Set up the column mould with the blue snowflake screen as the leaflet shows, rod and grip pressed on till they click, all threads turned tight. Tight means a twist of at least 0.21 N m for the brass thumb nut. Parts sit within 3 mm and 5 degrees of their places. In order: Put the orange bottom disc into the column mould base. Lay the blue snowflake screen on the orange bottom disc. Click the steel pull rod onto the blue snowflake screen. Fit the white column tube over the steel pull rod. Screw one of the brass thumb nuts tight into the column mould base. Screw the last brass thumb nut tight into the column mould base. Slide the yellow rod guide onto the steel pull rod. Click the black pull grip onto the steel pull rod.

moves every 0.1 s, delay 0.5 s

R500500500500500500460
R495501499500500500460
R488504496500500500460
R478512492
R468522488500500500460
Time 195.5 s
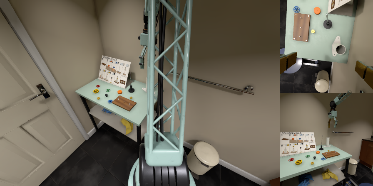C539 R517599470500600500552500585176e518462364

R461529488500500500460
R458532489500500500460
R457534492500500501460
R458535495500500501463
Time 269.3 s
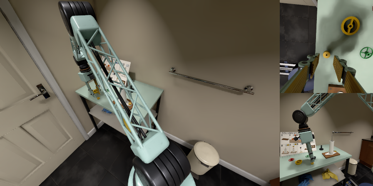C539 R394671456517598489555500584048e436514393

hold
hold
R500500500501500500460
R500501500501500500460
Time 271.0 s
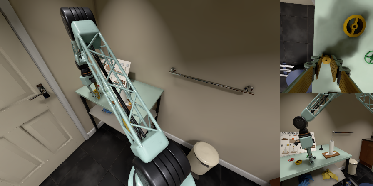C539 R395677456517598490554499584026e435517394

R556488493500487498500
R554490493500487498500
R551493493499489498500
R544496493499491498500
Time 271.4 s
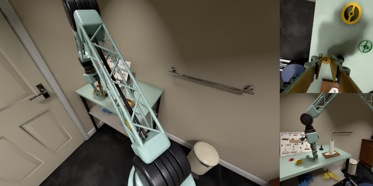C539 R411670455517598492543500590026e445505391

R535499493499494498500
R523503494500496498500
R514505496500498498500
R506503498
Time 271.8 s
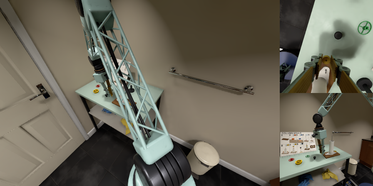C539 R432666452517598496527499596026e456496388

hold
hold
hold
hold
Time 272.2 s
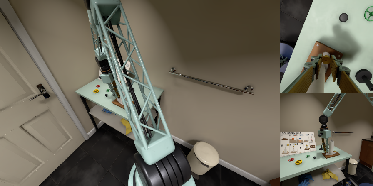C539 R445666450518598498519499598026e464490387

R500501500
R500503500
R500504500
R500505500
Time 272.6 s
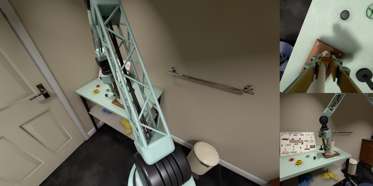C539 R446666449519598497519499598026e464490387

R500506500
R500506500
R500505500
R500505500
R500506500
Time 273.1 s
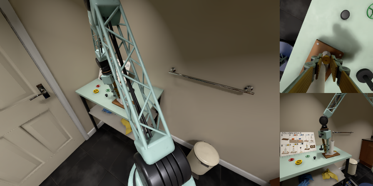C539 R446668449519598497519499598026e463491388

R500506500
R500505500
R500505500
R500500500
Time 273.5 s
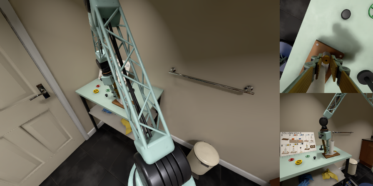C539 R446670449519598497519499598026e463493390

hold
hold
hold
hold
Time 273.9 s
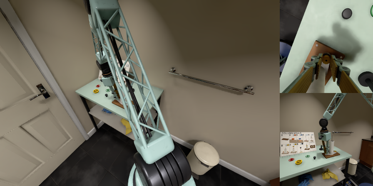C539 R446672449519598497519499598027e462494390

hold
R500500501500506500500
R500500501500513500500
R500500501500516500500
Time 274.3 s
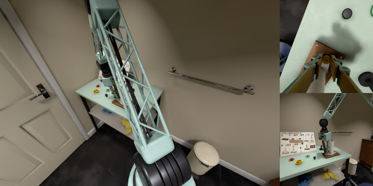C539 R446672449519598497519499598026e462494390

R500500501500515500500
R500500501501515500500
R500500501501514500510
R500500501500509500504
hold
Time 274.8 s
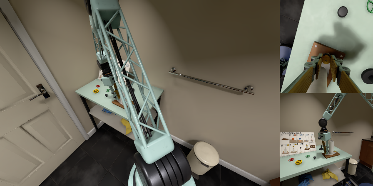C539 R446672449518598494534500594026e463495392

hold
R501501499
R503502496
R506502493
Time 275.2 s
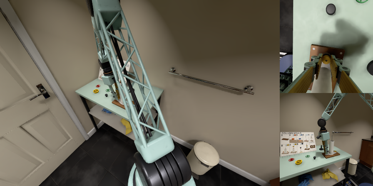C539 R446672450517598490551500586030e464496393

R507501493
R507500493
R506500499
R503500506
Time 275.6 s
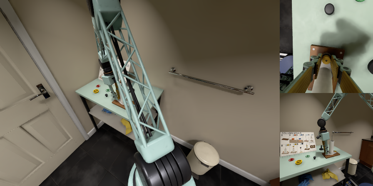C539 R446673450517598490551500586031e464496394

R490501514
R478500516
R478500510
R490500498
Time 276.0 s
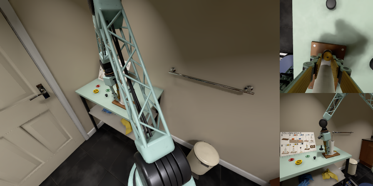C539 R449673447517598491551499586031e466495393

R509500487
R522500485
R522500490
R511500502
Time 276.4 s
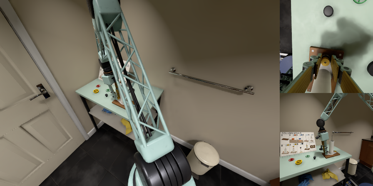C539 R443673452517598489551500586031e462498395

R491500513
R478499516
R478500510
R490500498
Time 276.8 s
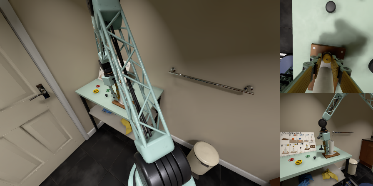C539 R449673448517598491551499586031e465495393

R509500487
R522500484
R522500491
R510499502
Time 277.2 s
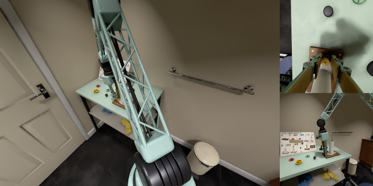C539 R443673452517598490551500586031e462498394

R491500513
R477500517
R478500510
R490500498
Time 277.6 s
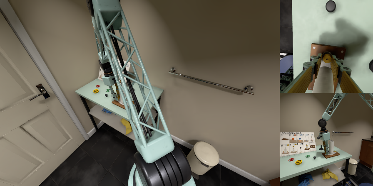C539 R449673448517598491551499586031e465495393

R509500487
R522500484
R521500490
R510500502499501500500
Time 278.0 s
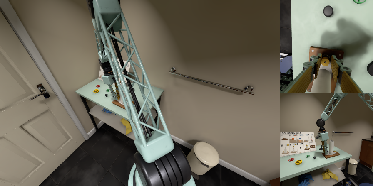C539 R443673452517598489551501586031e462498395

R491500514
R478500516
R478500510
R490500498
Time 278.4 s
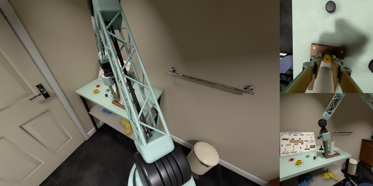C539 R449673448517598491551499586031e465495393

R509500487
R522501484
R522500490
R510500502
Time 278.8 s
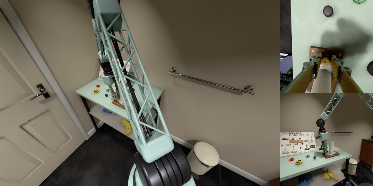C539 R443673452518598489551500586031e462498395

R491500513
R478500517
R481500514
R492500508
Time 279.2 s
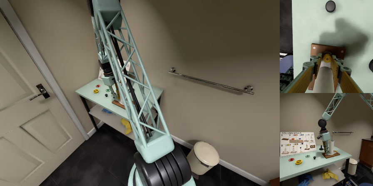C539 R449673448517598491551499586031e465495393

hold
hold
hold
R498500497
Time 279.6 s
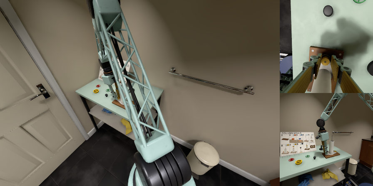C539 R444673452518598489551501586031e463499395

R498500493
R510500486
R522500484
R522500490
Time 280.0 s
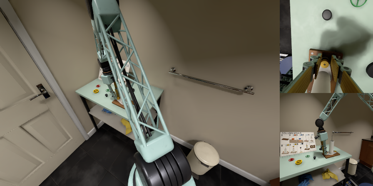C539 R443673453517598489552500586032e462499395

R510500502
R491500513
R478500516
R478500510
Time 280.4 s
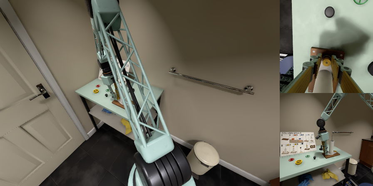C539 R445673449517598490551499586032e463497393

R490501498
R509500488
R522500484
R522500490
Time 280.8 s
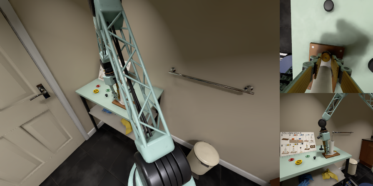C539 R445673451517598490551500586032e464497395

R510500502
R491500513
R477500517
R478500510
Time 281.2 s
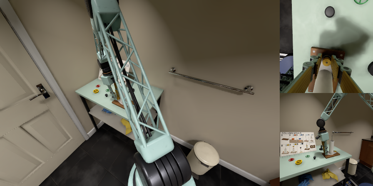C539 R447673448517598491551499586031e464496393

R490500499
R510499486
R522500484
R521500490
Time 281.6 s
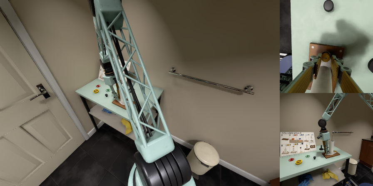C539 R447673450517598490551500586032e465496394

R510500502
R491500513
R478500516
R478500510
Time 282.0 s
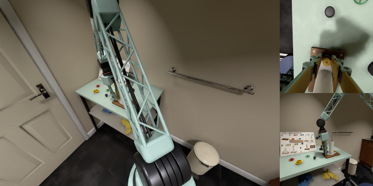C539 R447673448517598490551499586032e464496393

R490500498
R509500487
R522501484
R521500491
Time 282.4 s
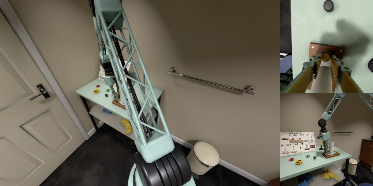C539 R445673451517598489551500586031e464497395

R510500502
R491500513
R478500516
R479500509
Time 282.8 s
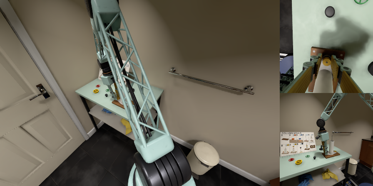C539 R447673448517598491551499586031e464495393

R490500499
R509500488
R522500484
R522499490
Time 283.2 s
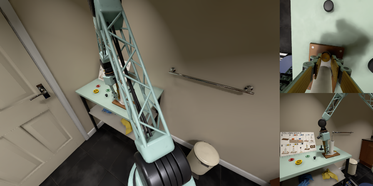C539 R445673451517598490551500586032e464497395

R511500502
R491501513
R477500516
R478501510
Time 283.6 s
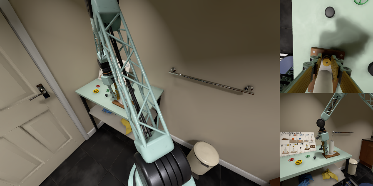C539 R447673448517598491551499586032e464496393

R490501499
R510499486
R522500484
R522500490
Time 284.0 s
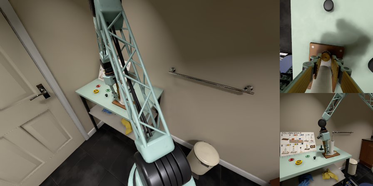C539 R445673451517598489551501586031e463498395

R511500501
R491500513
R478500517
R480501515
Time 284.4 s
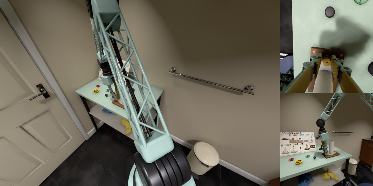C539 R447673449517598491551499586031e464496393

hold
R499500503
hold
hold
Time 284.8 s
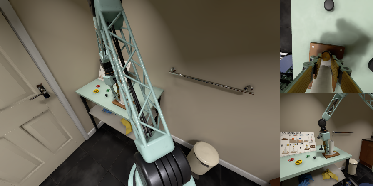C539 R445673451518598488551501586032e463498395

R498500498
R498500493
R510500487
R522499484
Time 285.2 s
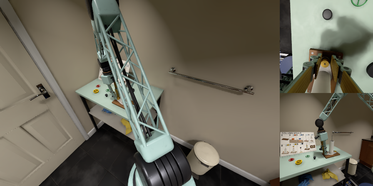C539 R443673452518598489552500586032e462499395

R522500490
R511501501
R491501513
R477500517
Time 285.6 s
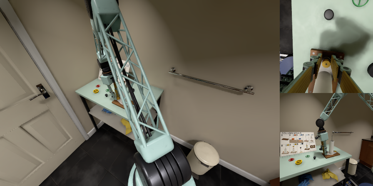C539 R443673451517598490551499586032e462498394

R478500511
R488499500500499500500
R498499496500493500500
R504500497500487500504
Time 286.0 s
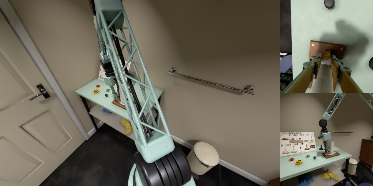C539 R448673449517598490551500586033e465496394

R506500498500484500500
R507500497500483500500
R506500497500483500500
R504500497500482500500
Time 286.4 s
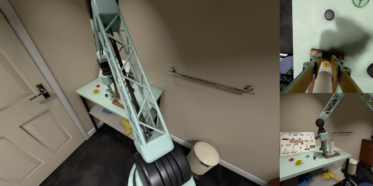C539 R442673451518598491548500588031e461498394

R502500497500483500500
R500500498501484500500
R500499499500485500500
R500499500500488500500
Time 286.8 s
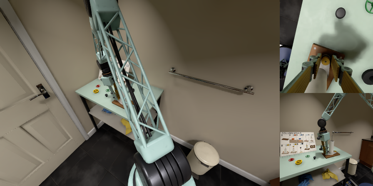C539 R445673450519598495524500597035e462495392

R500500501500493500500
hold
hold
R501500500500500500465
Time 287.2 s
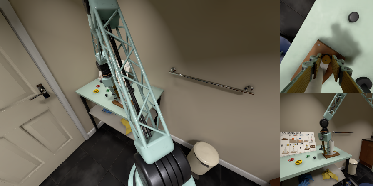C539 R446673449519598500500500600035e461493390

hold
R500500500
hold
hold
R499500500500500500500
